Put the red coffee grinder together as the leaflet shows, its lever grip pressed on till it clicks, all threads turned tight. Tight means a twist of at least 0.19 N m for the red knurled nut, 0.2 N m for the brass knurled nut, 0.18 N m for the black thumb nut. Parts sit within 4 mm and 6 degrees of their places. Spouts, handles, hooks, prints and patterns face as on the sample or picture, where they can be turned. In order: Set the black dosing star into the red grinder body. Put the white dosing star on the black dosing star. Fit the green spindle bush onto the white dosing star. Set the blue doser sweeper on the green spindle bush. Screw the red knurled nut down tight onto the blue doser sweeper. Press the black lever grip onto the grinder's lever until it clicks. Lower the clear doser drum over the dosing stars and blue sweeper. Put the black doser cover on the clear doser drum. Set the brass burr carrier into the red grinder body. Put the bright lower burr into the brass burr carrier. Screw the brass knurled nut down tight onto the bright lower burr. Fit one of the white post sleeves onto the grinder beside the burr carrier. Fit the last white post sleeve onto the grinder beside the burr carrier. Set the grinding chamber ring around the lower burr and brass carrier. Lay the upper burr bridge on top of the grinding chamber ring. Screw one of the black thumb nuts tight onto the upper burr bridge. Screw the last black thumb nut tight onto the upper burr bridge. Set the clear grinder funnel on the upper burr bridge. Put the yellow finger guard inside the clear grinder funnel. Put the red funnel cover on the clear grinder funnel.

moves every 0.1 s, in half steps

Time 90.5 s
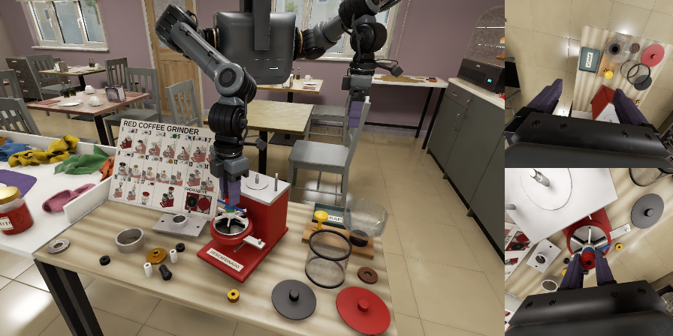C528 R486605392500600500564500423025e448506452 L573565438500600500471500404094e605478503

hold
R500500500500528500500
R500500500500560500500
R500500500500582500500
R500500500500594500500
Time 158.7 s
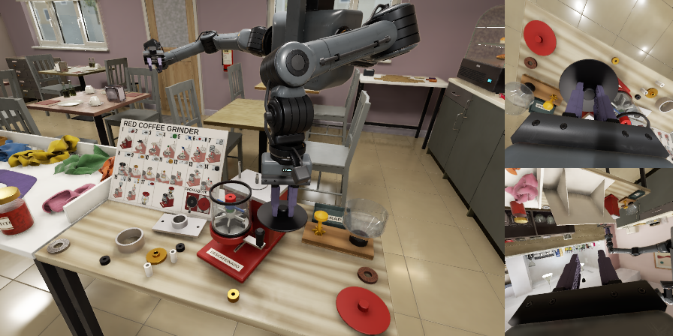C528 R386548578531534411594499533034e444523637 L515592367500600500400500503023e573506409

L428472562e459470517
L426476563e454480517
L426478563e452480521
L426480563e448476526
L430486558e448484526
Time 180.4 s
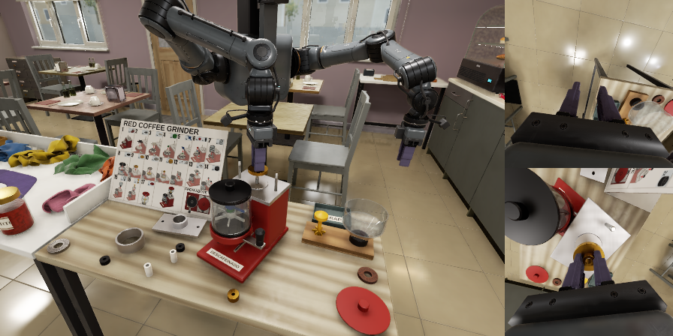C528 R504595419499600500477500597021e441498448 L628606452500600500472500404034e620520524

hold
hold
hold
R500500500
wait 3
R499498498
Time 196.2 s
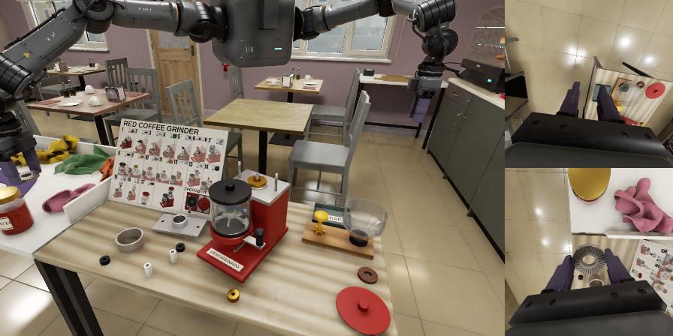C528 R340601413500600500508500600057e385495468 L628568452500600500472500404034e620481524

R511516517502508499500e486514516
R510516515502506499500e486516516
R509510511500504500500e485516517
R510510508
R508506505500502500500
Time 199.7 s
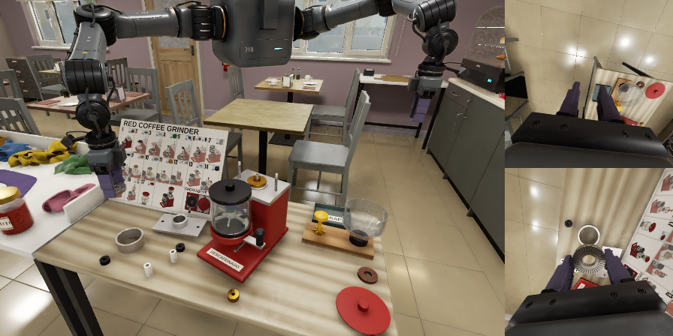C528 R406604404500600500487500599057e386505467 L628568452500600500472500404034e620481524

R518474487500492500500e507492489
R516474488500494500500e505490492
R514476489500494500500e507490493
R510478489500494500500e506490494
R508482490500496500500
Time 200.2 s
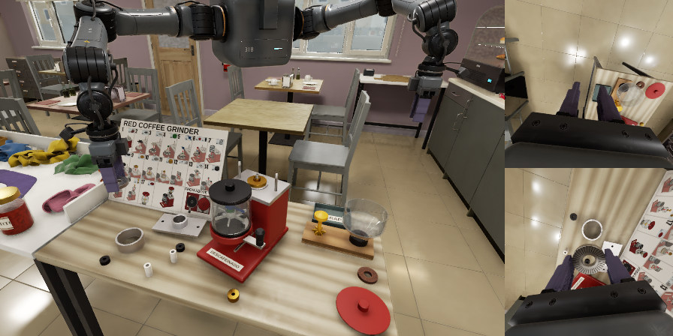C528 R410598400500600500480500598057e388502465 L628568452500600500472500404034e620481524

R507484493500496500500
R506484494500496500500
R504488495
R502490496500498500500
hold
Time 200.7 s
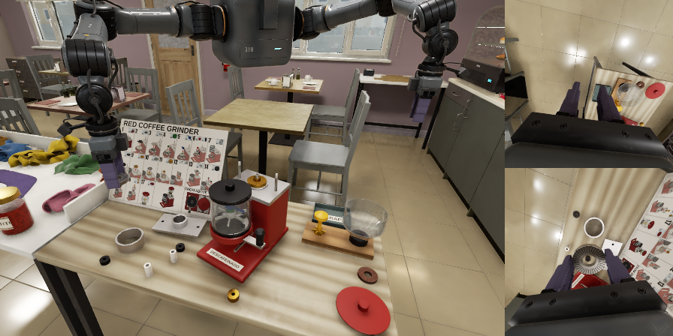C528 R411594399500600500477500597057e389501464 L628568452500600500472500404034e620481524

R502496499
hold
hold
hold
R510498501
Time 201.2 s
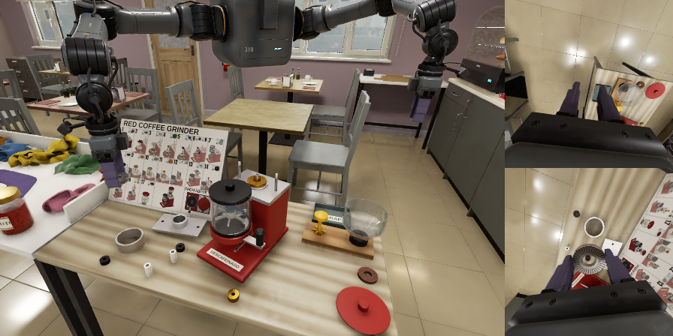C528 R412594399500600500477500597057e389501464 L628568452500600500472500404034e620481524

R525498506
R547498511
R569496516e511490488
R587494518e519488481
R594494519e523490476
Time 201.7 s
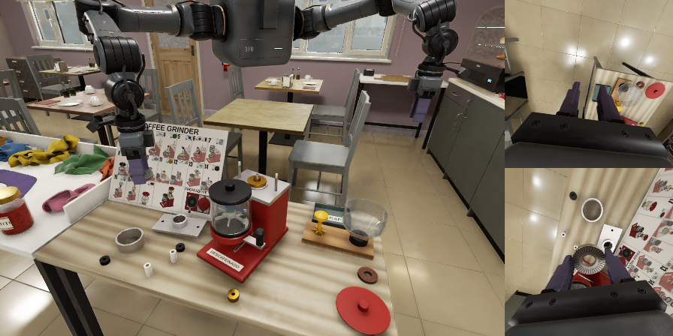C528 R430593403500600500477500597057e391500461 L628568452500600500472500404034e620481524

R598494521e530492472
R598494521e533490470
R598494521e542490466
R598494521e549490465
R598494521e553490464
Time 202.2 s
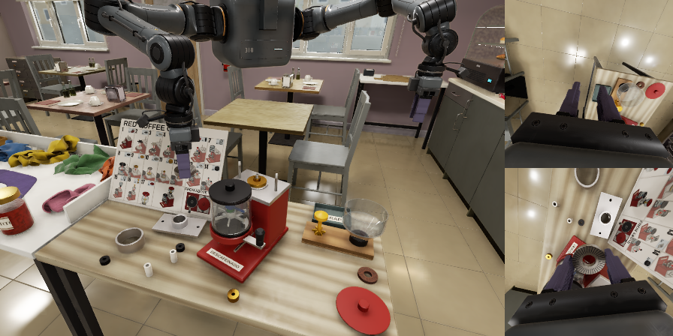C528 R457592408500600500477500597057e402497452 L628568452500600500472500404034e620482524

R598494521
R598494521
R597494522
R597492522
R598494521e575490472
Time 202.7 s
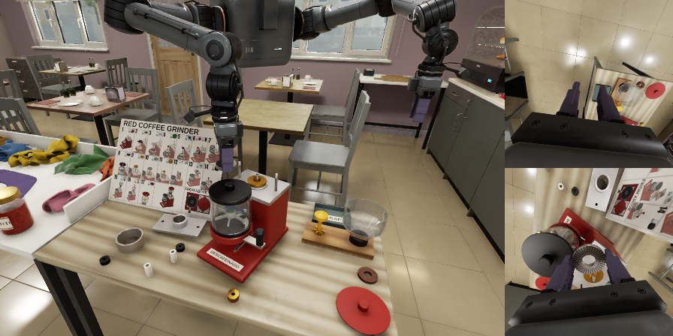C528 R484590414500600500477500597057e420496442 L628568452500600500472500404034e620481524

R597496519499498498500
R590502519
R566520515
R541536509
R519534504
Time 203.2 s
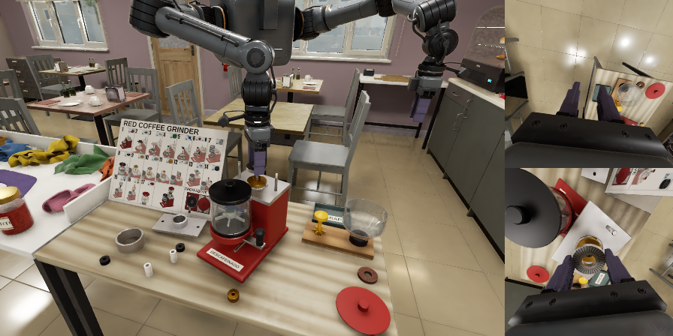C528 R503596418500600500476500597057e438498437 L628568452500600500472500404034e620481524

R506524501
R499512498
hold
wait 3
R500500500
R500504500501500502500
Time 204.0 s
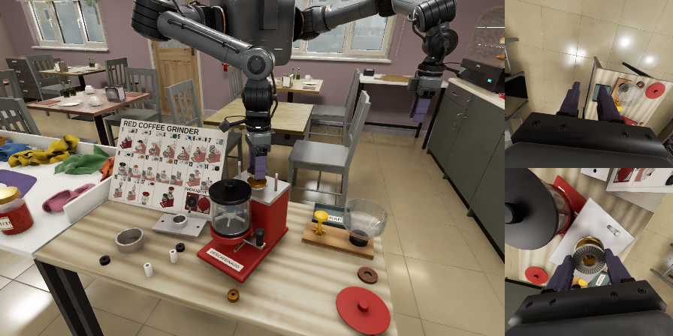C528 R503598418500600500476500597057e439500437 L628568452500600500472500404034e620481524

R499508498
R499508498
R500508500
R500510500
R500510500
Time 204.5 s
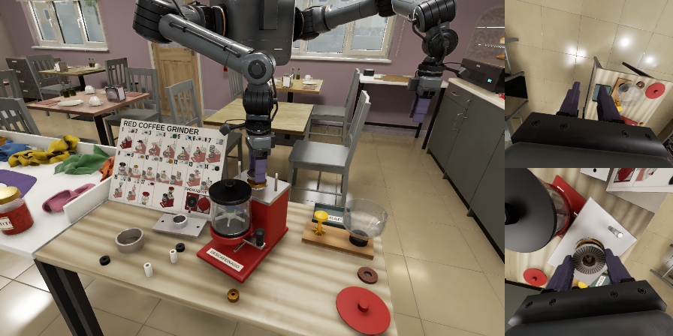C528 R503601418500600500476500597057e440501437 L628568452500600500472500404034e620481524

R500510500
R500510500
R500508500
R500506500500500500511
hold
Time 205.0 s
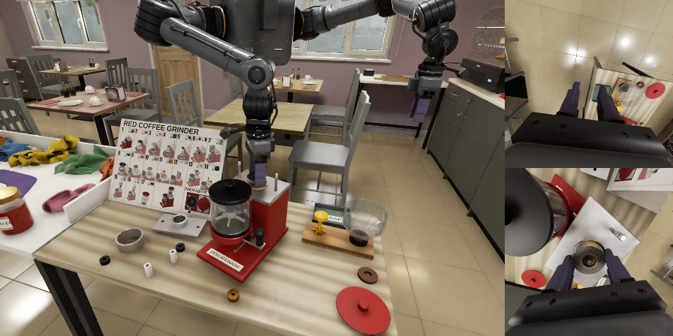C528 R503603418499600500476500597057e440502437 L628568452500600500472500404034e620481524

hold
R502500499
hold
hold
hold
hold
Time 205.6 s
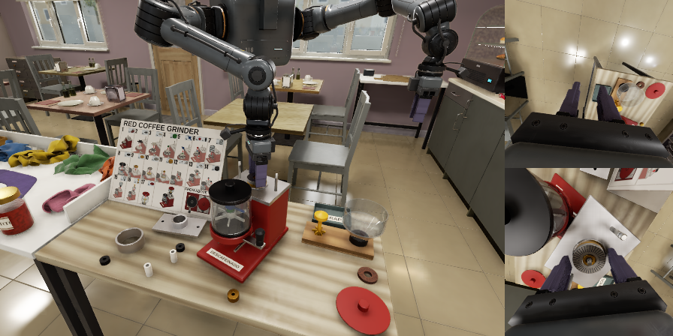C528 R503603418499600500476500597068e440502437 L628568452500600500472500404034e620481524

R498490501
R498476501
R500454500e494470502
R502438499
R501436497
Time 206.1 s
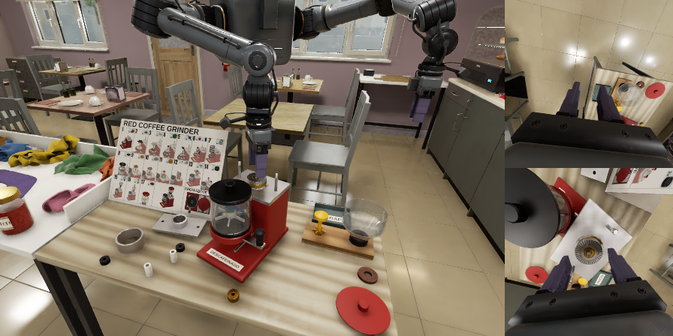C528 R503594418500600500476500597068e439497437 L628568452500600500472500404034e620481524

R500444500e496454505
R500458500e500458504
R500474500
R498488501
hold
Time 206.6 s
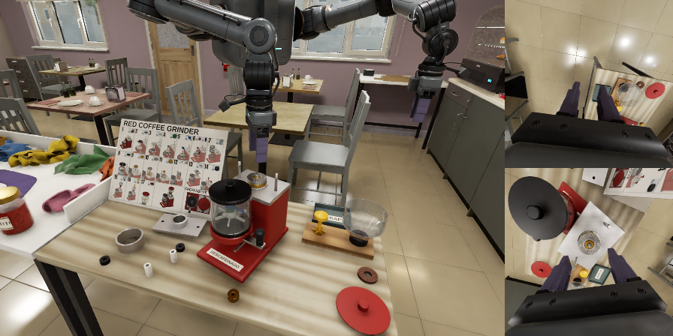C528 R503584418500600500476500597068e438490438 L628568452500600500472500404034e620481524

hold
hold
B501501505
B505504518
B511509536
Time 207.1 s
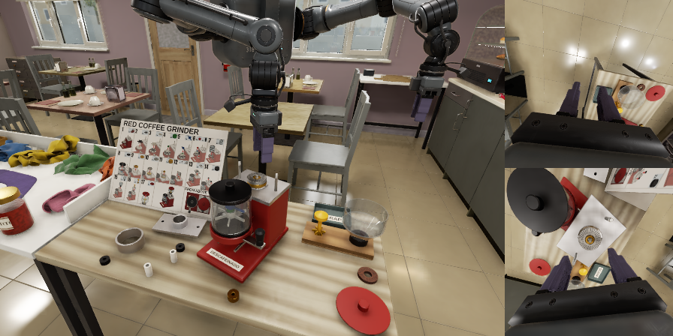C528 R509584417499600500473500596068e442490436 L633568456500600500475500403034e622481526

B515513551
R507500500 B516514558
B516514557
B514512549
B509508535
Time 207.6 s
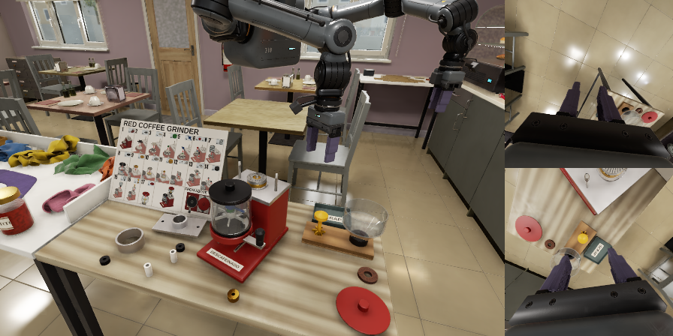C528 R550584419499600500454500589068e479490423 L663568482500600500496500400034e637481548

B504503516
hold
hold
hold
hold
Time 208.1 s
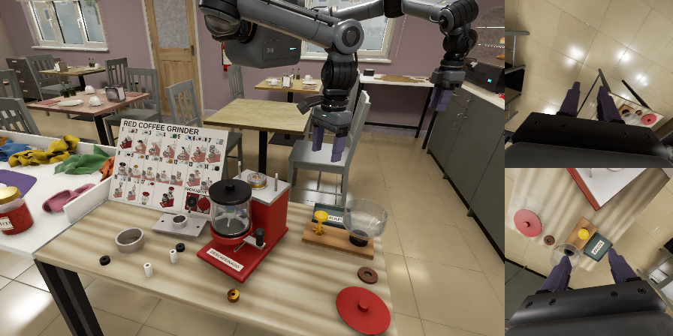C528 R552584419499600500453500588068e483490422 L664568484500600500497500400034e638481551

hold
hold
R493504493500492500475
R482510483500484500500
R464516466500470500500
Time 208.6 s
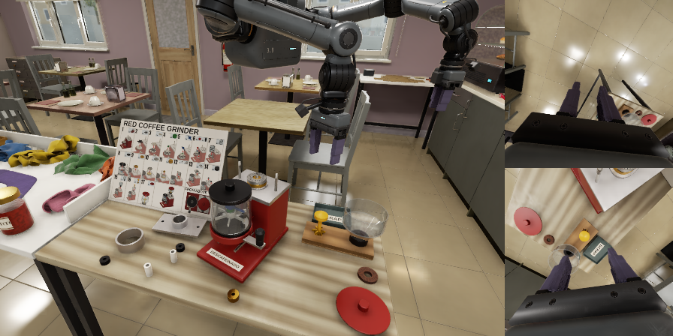C528 R549586417499600500445500583068e482490422 L664568484500600500497500400034e638481551

R450524451500456500500
R441530440500446500500
R435534435500440500500
R432534434499438498500e461502501
R431534432499438498500e461512501
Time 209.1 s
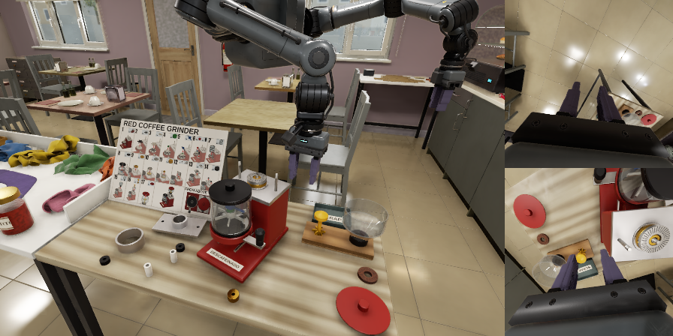C528 R531594399500600500410500543043e470492422 L664568484500600500497500400034e638481551

R433532431500436500500e465522501
R431534432500436500500e468526501
R431534432499438498500e473526503
R431534432499438498500e478524502
R431534432498436501500e486526500
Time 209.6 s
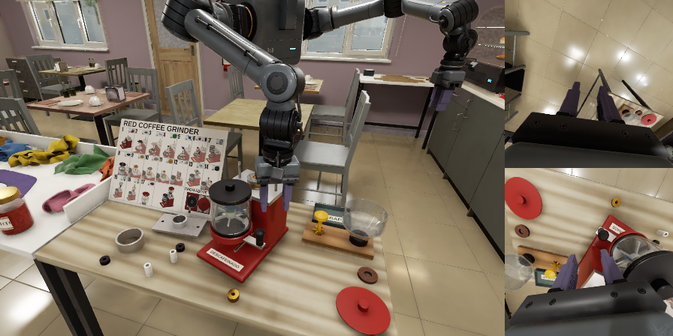C528 R512604380500600500401500484043e462499422 L664568484500600500497500400034e638481551

R433534431498436501500e496530500
R434534433500436500500e504528500
R432536434500436500500e512530500
R437542438499438498500e521536499
R444550445499440498500e532544501
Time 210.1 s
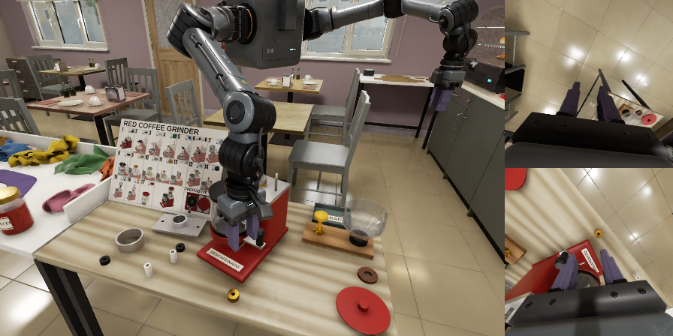C528 R493615363501600501428501431043e465507422 L664568484500600500497500400034e638482551

R464558461498448501500e543550501
R480558480498458501500e538552504
R492544491500476500500e528540506
R498528497e518528505
R502512499e507514503
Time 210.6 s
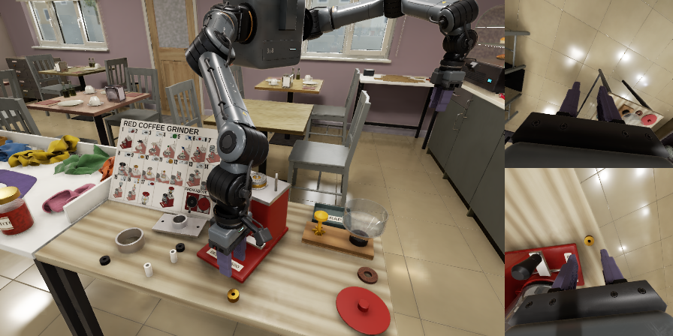C528 R489626358500600501448501415043e474520423 L664568484500600500497500400034e638482551

R500502500e499502503
hold
hold
R500502500 L500502500
R500510500e496508500 L500510500e500510500
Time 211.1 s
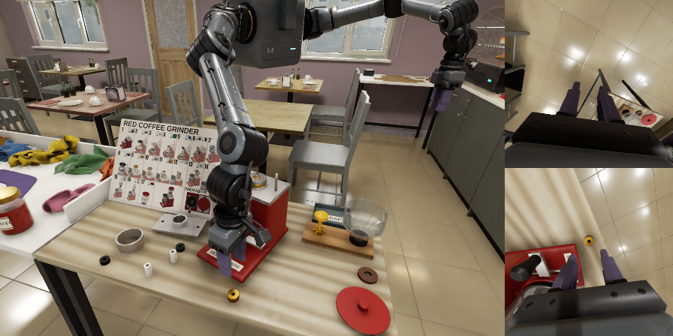C528 R489627358500600500447500415043e474520423 L664568484500600500497500400034e638481551

R500524500e496524500 L500524500e500524500
R498540501e497540499 L498540501e500540500
R500550500e501548502 L500548500e502546499
R502552499e504552502 L500552500e502550499
R502550499e501550502 L500550500e503548501
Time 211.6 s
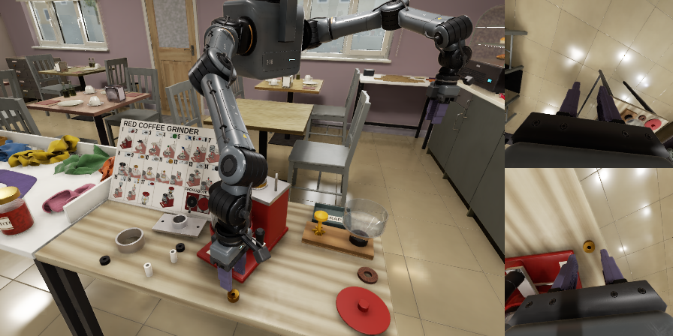C528 R489639358500600500447500415043e475531423 L664581484500600500497500400034e638492551

R500542500e496542500 L500542500e501542502
R500528500e490530499 L500528500e501532502
Re496512500 L500512500
hold
hold
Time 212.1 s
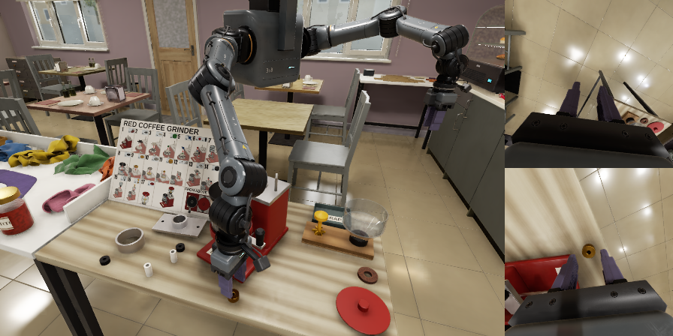C528 R489644358500600500447500415043e474537423 L664585484500600500497500400034e638499551

R501504502500500500500
hold
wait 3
L500500500
hold
R498502501
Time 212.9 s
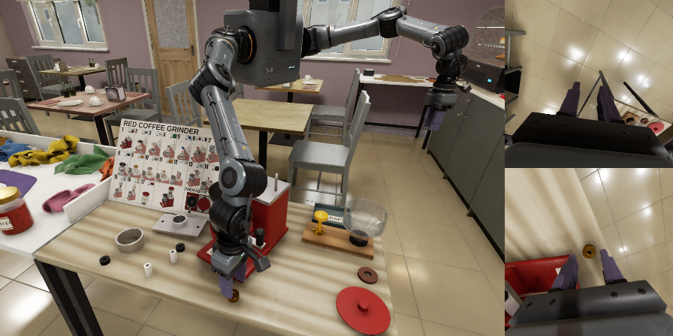C528 R489644358500600500447500415043e474538423 L664586484500600500497500400034e638499551

R498510501
R498520501
R498532501
R498542501
R500536500
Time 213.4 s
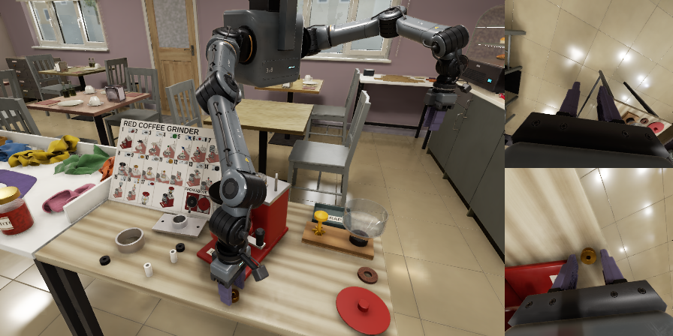C528 R489652359500600501447501415043e478544424 L664586484500600500497500400034e638499551

R502524499
R502512499
R499504498498500501500
hold
R500500500500500500479
hold
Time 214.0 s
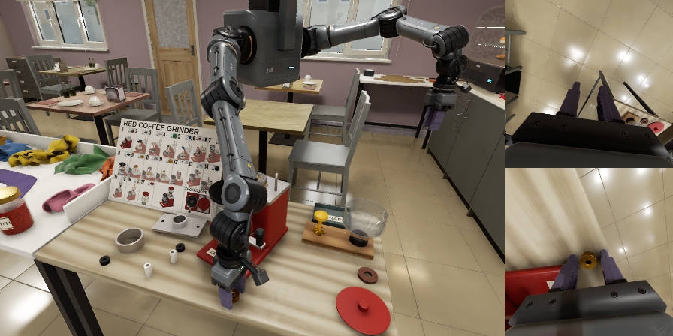C528 R489655358500600500447500415043e480547426 L664586484500600500497500400034e638499551

hold
hold
hold
hold
R500500500500500500493
R500500500500500500504
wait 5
R500488500
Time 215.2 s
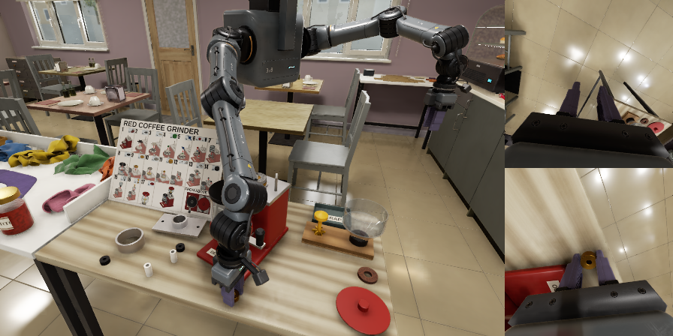C528 R489654359500600500447500415028e480547426 L664586484500600500497500400034e638499551

R500474500
R499450498
R500428500
R499410498
R500402500
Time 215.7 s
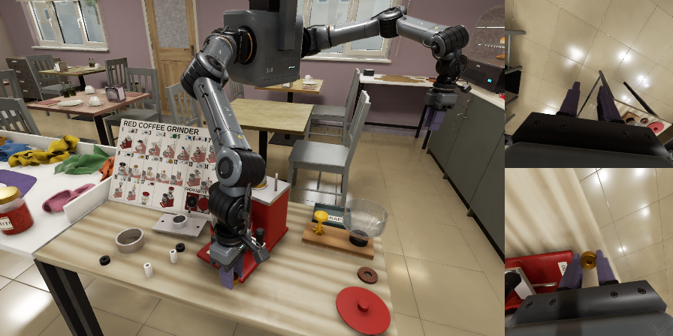C528 R489639358500600499447500415028e470533422 L664586484500600500497500400034e638499551

R499402503
R498406501
R500418500
R500434500
R500456500
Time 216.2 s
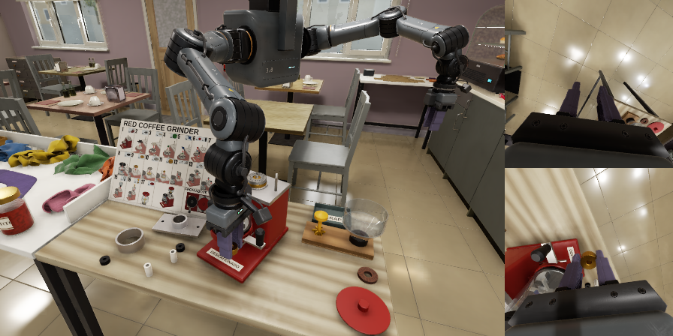C528 R489614358500600500447500415028e461519422 L664586484500600500497500400034e638499551

R500474500
R501490502
hold
R500500500
hold
B499500499
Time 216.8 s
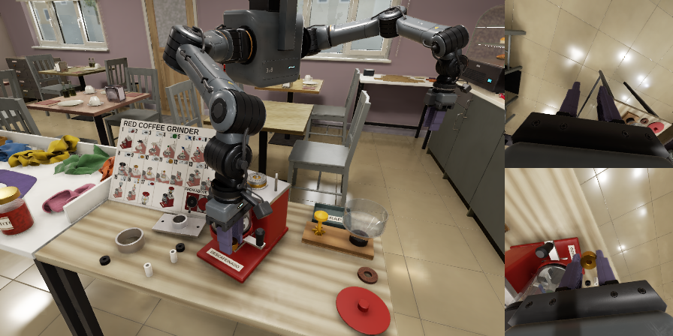C528 R489611359500600500447500415028e460518422 L664586484500600500497500400034e638499551

B497498489
B492494473
B487490456
B483488445
B481487441
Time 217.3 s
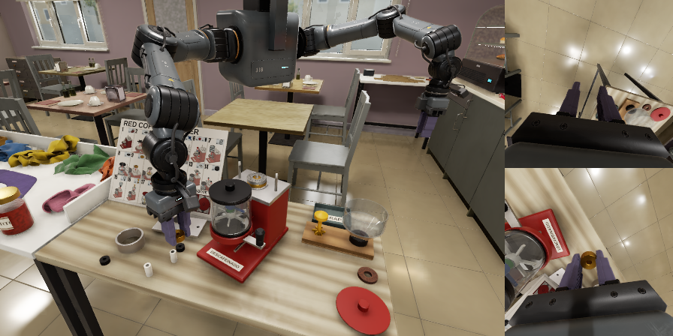C528 R458611364500600500437500422028e438518431 L647586467500600500485500401034e630499537

B482488444
B486490455
B493496471
B499500489
hold
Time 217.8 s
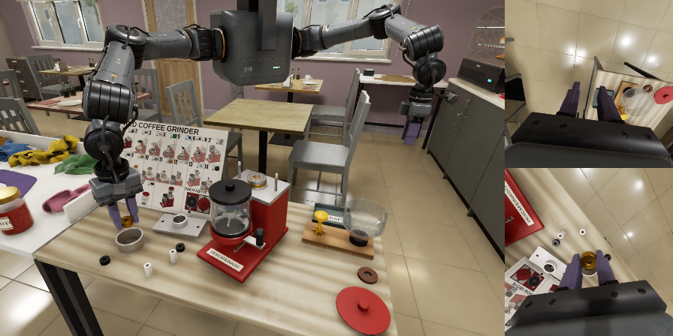C528 R425612376500600500427500432028e414518446 L627586451500600500471500404034e619499522

hold
hold
hold
hold
hold
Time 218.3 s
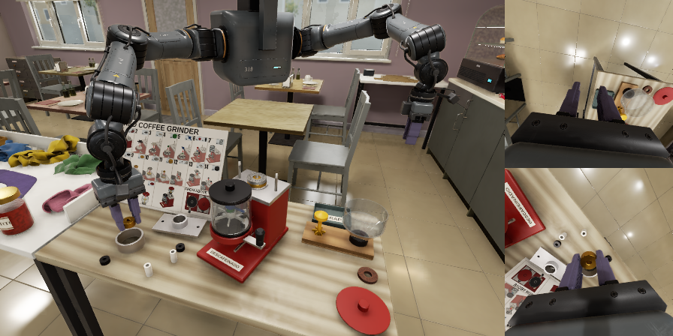C528 R425612376500600500427500432028e415518445 L627586451500600500471500404034e620499523

hold
R500498500
R500488500500494500500
R503472501500486500500
R510448505500472500500
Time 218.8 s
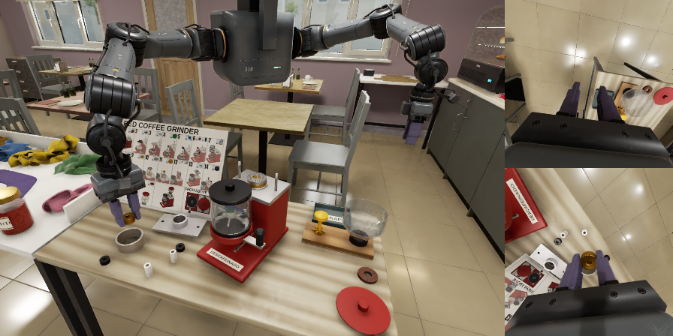C528 R426607376500600500433500426028e414516445 L627586451500600500471500404034e620499523

R523430514500460500500
R548432527500452500500
R571446538502448499500
R584466547503446501500
R590482549501446502500
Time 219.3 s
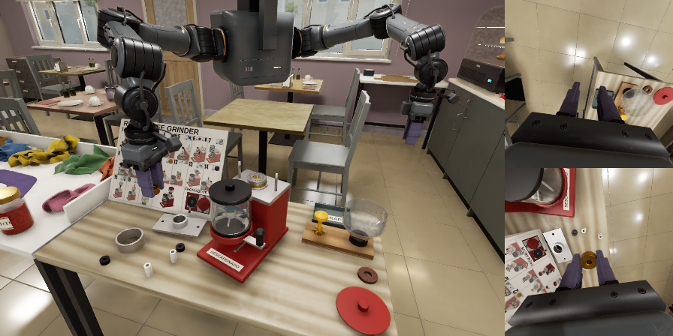C528 R440593384500600500470500405028e410508448 L627586451500600500471500404034e620499523

R593490550500446500500
R594492552502446499500e516484495
R593494550502446499500e525480491
R593494550502446499500
R591492551502446499500
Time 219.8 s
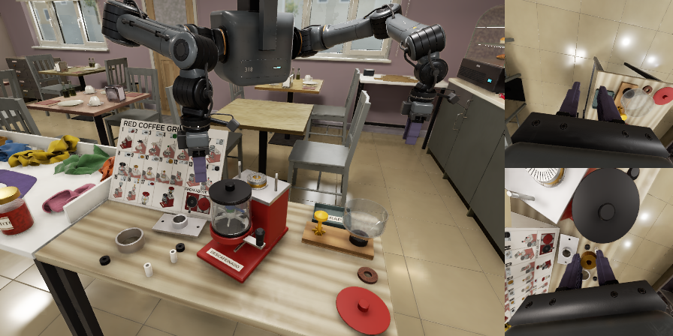C528 R469591400499600500528500404028e415504446 L627586451500600500471500404034e620499523

R591492551500446500500
R593492550500446500500e546474487
R593492550502444499500e561464488
R590492549502446499500e562470489
R586498547500448500500e557482490
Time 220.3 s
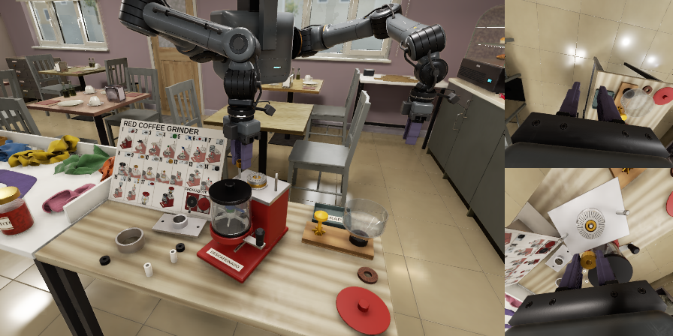C528 R495589413500600500572500431028e430497443 L627586451500600500471500404034e620499523

R568518537500456500500e550498490
R544536524502468499500e539510490
R519536512502484499500
R506526501
hold
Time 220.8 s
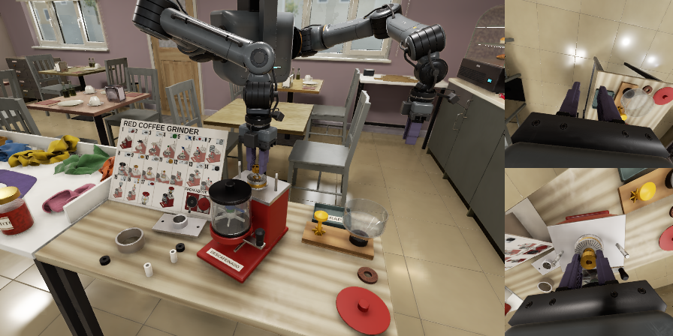C528 R503597418500600501585501447028e439499440 L627586451500600500471500404034e620499523

R500502500499500498500
hold
hold
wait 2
R500504500
R502508499
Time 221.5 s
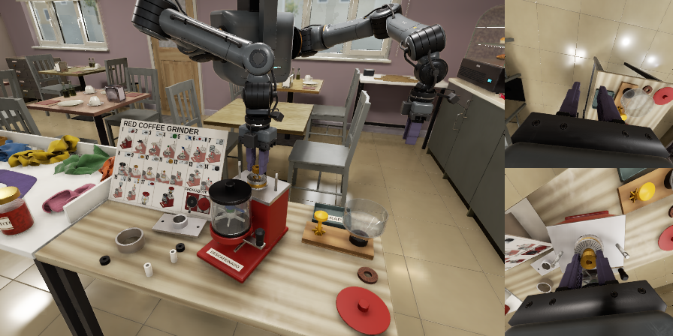C528 R503597418500600500585500447028e439499440 L627586451500600500471500404034e620499523

R502508499
R502508499
R500508500
R499508503
R500508500
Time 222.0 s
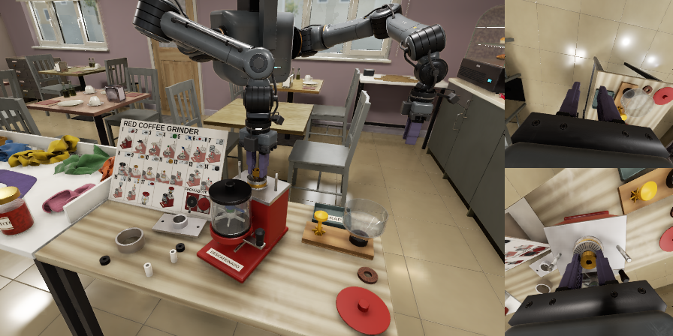C528 R504599418500600500585500447028e439500440 L627586451500600500471500404034e620499523

R500508500
R500504500
hold
hold
R502500499500528500500
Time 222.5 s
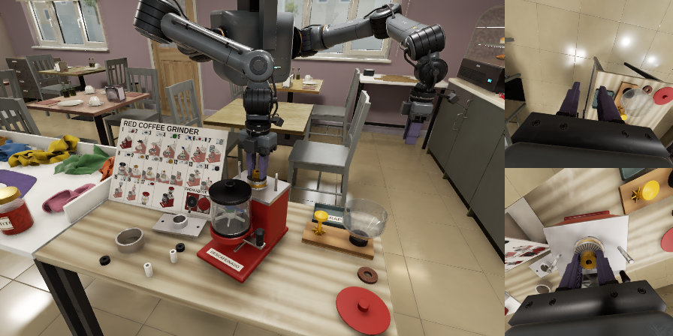C528 R503600418500600500583500445028e440501440 L627586451500600500471500404034e620499523

R502500499500562500500
R502500499500586500500
R502500499500600500500
R502500499500606500500
R502500499500606500500e499512498
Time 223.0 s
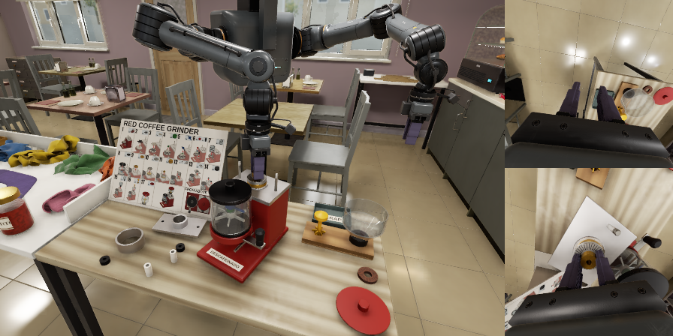C528 R503600418500600500509500400028e438505439 L627586451500600500471500404034e620499523

R502500499500606500500e503496501
R502500499500606500500e503494501
R502500499500606500500
R502500499500606500500e502504499
R502500499500608500500e503494501
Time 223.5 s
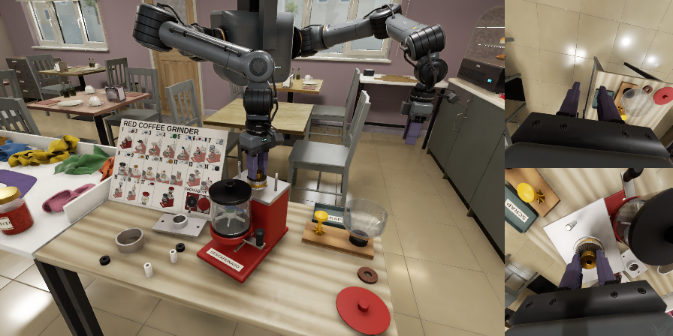C528 R503600418500600500420500440028e438506439 L627586451500600500471500404034e620499523

R502500499500608500500
R502500499500606500500e503496501
R502500499500606500500
R502500499500608500500e497504499
R502500499500608500500e503494501
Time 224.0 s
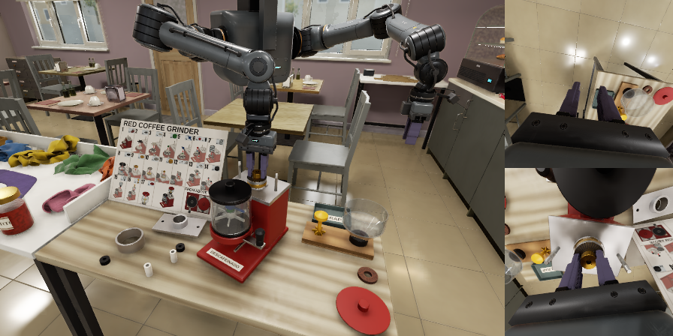C528 R504600418500600500408500538028e438506439 L627586451500600500471500404034e620499523

R502500499500606500500
R502500499500606500500e499510498
R502500499500608500500e503494501
R502500499500608500500
R502500499500606500500e502506499
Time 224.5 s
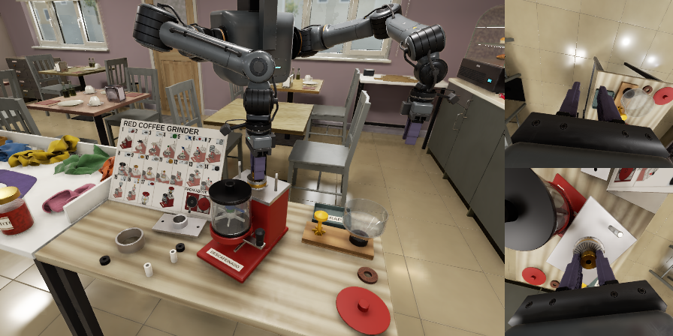C528 R504600418500600500485500599028e438506439 L627586451500600500471500404034e620499523

R502500499500606500500e503494501
R502500499500608500500
R500500500500608500500e500502500
R500500500500606500500e503492501
R500500500500604500510
